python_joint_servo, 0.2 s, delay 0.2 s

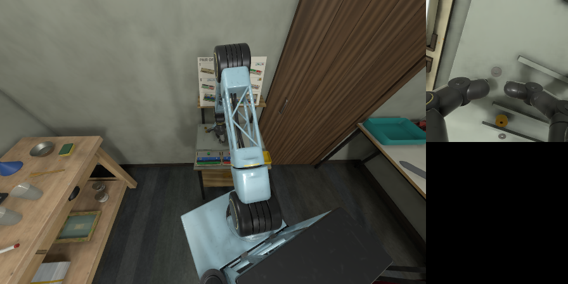R joints 16 50 -3 106 5 27 -19, 659 -196 43, -3 0 -100, 100 -5 -3, 18, tips 0 -22 158, 30 122 159, 0 19 160, -30 119 162. Torso joints 611. Camera 9 171 936, 57 -27 -78, -43 -90 0
arm.servo_j([0.271, 0.867, -0.056, 1.845, 0.081, 0.464, -0.328])
arm.gripper.move(0.018)
arm.move_thumb(0.000, -0.022, 0.158)
arm.move_index(0.030, 0.122, 0.159)
arm.move_middle(0.000, 0.019, 0.160)
arm.move_ring(-0.030, 0.119, 0.162)
torso.move(0.611)

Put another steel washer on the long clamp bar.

arm.servo_j([0.268, 0.905, -0.053, 1.838, 0.082, 0.433, -0.325])
arm.gripper.move(0.017)
arm.move_index(0.030, 0.126, 0.156)
arm.move_ring(-0.030, 0.125, 0.157)
